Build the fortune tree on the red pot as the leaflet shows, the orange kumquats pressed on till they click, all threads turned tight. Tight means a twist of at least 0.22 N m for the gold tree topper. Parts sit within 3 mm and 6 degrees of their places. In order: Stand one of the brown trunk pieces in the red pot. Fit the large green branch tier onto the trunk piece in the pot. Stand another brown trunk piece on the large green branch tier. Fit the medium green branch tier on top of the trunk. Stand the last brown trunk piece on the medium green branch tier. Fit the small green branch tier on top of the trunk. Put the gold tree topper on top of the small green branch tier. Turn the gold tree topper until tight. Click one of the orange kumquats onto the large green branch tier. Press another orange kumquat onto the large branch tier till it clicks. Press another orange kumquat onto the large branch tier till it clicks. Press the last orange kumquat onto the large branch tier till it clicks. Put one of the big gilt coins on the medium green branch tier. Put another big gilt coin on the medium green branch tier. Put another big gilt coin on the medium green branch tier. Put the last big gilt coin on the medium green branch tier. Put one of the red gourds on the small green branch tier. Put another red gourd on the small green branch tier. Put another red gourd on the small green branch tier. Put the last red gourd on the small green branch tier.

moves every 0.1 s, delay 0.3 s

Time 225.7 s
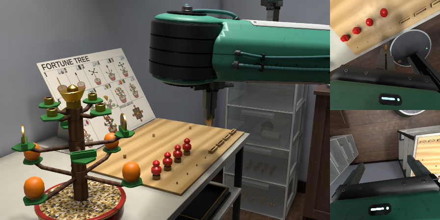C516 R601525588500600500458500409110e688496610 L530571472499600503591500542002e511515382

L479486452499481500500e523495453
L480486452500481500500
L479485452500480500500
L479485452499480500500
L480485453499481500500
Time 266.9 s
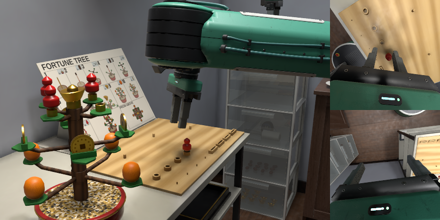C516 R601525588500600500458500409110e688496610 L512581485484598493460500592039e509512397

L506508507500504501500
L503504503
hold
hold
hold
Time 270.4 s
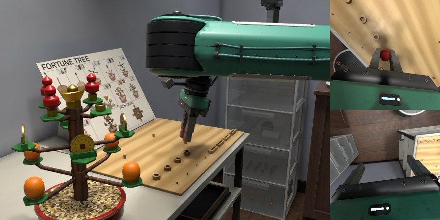C516 R601525588500600500458500409110e688496610 L516590489480598495475500597024e509517404

L484469458500509500500
L484469458499509500500
L484470457499508500500
L484470457500508500500e519493456
L484470457500509500500e521494458
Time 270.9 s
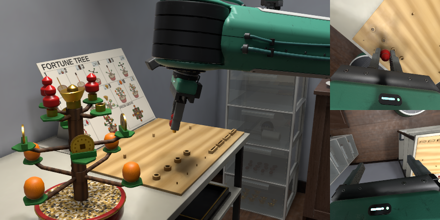C516 R601525588500600500458500409110e688496610 L508576469479598499489499599024e513509378

L484470457500509501500e523496459
L485471458499508500500e522500463
L484470458499508500500e522500467
L484470458499509500500e522501469
L484470458500509500500e522502472
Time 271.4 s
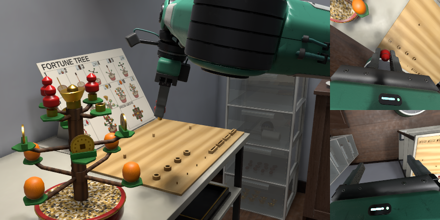C516 R601525588500600500458500409110e688496610 L499559444479598502507499600024e524506354

L484470458500508500500
L484470458500508500500
L484472458500509500500
L484476460499508501500
L485482463499507501500
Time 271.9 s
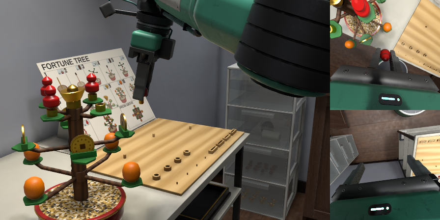C516 R601525588500600500458500409110e688496610 L490543422480598506522499597024e536507337

L486488467500507500500
L487495472500506500500
L488499477499504500500
L491502483499503500500
L494503489
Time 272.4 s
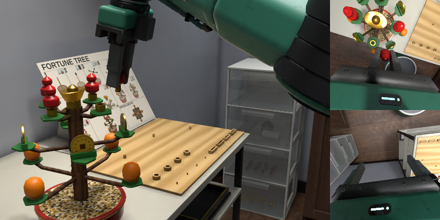C516 R601525588500600500458500409110e688496610 L481533403481598509536499593024e544510329

L497501494500501501500
L500500498
hold
hold
hold
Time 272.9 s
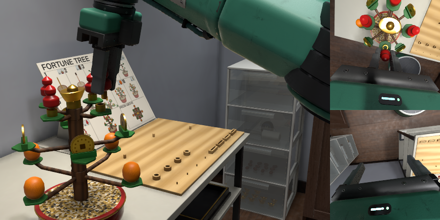C516 R601525588500600500458500409110e688496610 L477534396481598509540500592024e546512326

hold
L501499501
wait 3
L498500501
L495501502
L495502502
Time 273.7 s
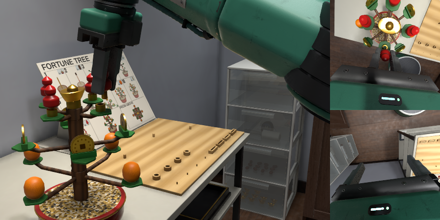C516 R601525588500600500458500409110e688496610 L477534396481598509540500592024e546512326

L498503501
L500505500
L501506500
L502504500
hold
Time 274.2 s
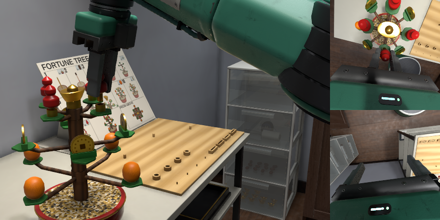C516 R601525588500600500458500409110e688496610 L475536397481598509540500592024e545512327

hold
hold
L501502500
L501505500
L502505500
L502503500
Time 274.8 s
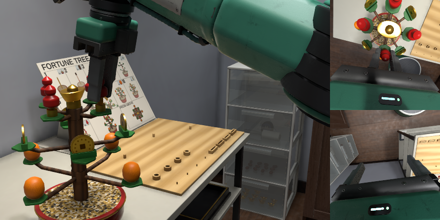C516 R601525588500600500458500409110e688496610 L475538397481598509540500592024e546512327

Le501496500
hold
hold
hold
L501499500500500499518
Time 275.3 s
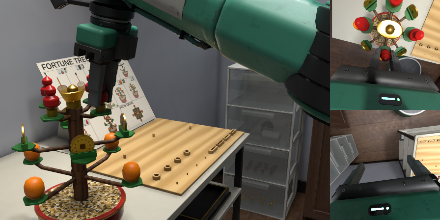C516 R601525588500600500458500409110e688496610 L475540397481598509540500592024e546512327

hold
hold
hold
hold
hold
hold
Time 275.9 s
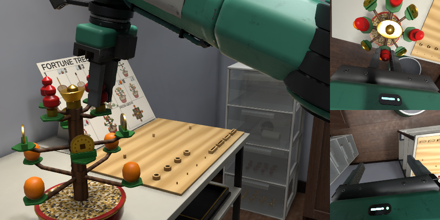C516 R601525588500600500458500409110e687496610 L475540397481598509540500592024e546512327

hold
L510498496
L519497494
L527494495501499501500
L530492501
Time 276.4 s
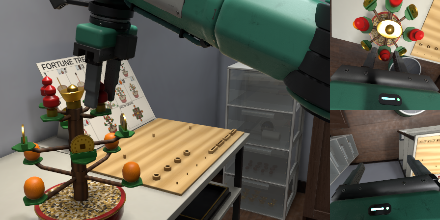C516 R601525588500600500458500409110e687496610 L475540397481598509540499592042e546512327

L532488515
L531485530
L530482541
L529481545
L530480546e478477522
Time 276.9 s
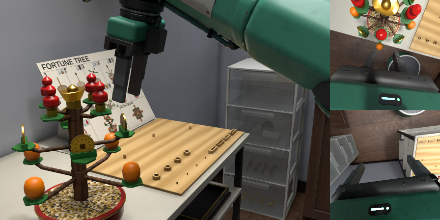C516 R601525588500600500458500409110e687496610 L487537397480598509539499592042e551514323

L530481545
L530481545
L528482544
L525483540500501500500
L523486535e485476529
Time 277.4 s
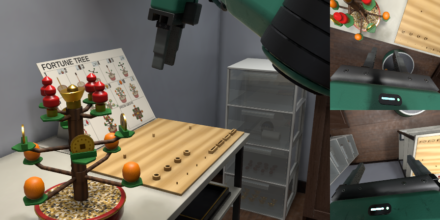C516 R601525588500600500458500409110e687496610 L504527421480598509539499592042e541504333

L520488529
L516489523
L512492517
L508494511
L504497505
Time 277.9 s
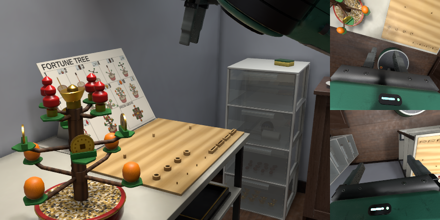C516 R601525588500600500458500409110e687496610 L516519442480598508540500592042e531492348

L502499501
hold
hold
hold
hold
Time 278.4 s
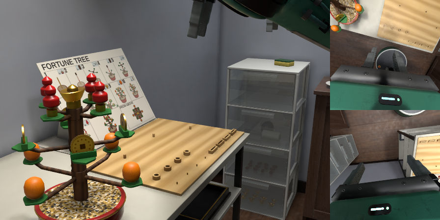C516 R601525588500600500458500409110e688496610 L520517448481598509540500592042e529488354

L500499498
hold
hold
hold
hold
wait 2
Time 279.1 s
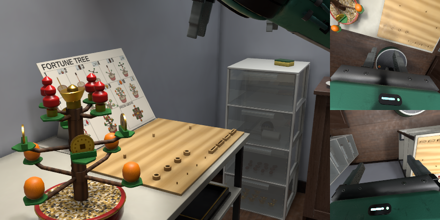C516 R601525588500600500458500409110e688496610 L520517447481598509540500592042e529489353

hold
hold
hold
hold
hold
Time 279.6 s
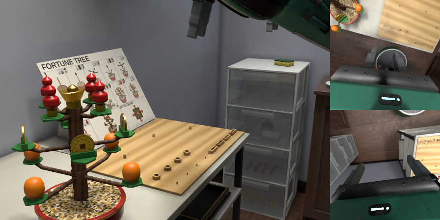C516 R601525588500600500458500409110e688496610 L520517447481598509540500592042e529489353

done
